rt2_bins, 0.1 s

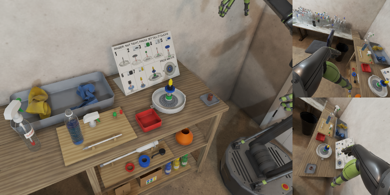R 438 -218 1304, 0 0 -100, 100 0 0, 96, tips 15 -12 123, 21 106 124, 4 106 125, -13 107 122, -28 104 102. L 452 268 1256, 48 -57 -67, -74 -67 4, 96, tips 15 12 123, 21 -106 124, 4 -106 125, -13 -107 122, -28 -104 102. Base. Camera 967 716 1694, -9 -72 -68, -99 12 1

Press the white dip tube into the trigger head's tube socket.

0 128 128 128 128 128 128 0 128 128 128 128 128 128 128 128 128 128 128 128 128 128 128 129 127 128 128 128 128 0 128 128 128 128 128 128 128 128 128 128 128 128 128 128 128 128 138 125
